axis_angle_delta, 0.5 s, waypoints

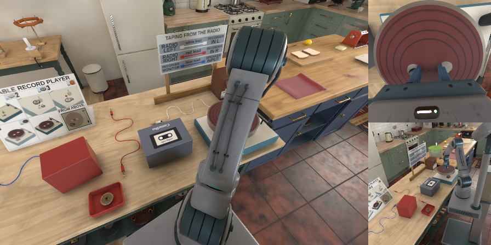R 353 -416 147, 0 0 -100, -16 -99 0, 38. Base. Camera -9 106 735, 57 -37 -73, -55 -84 0

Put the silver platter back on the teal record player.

position: 0.0 0.1 -2.6; rotation: 0.59 -0.70 0.40 0.4; gripper: 2.8
base: 0.0 0.0 -0.1
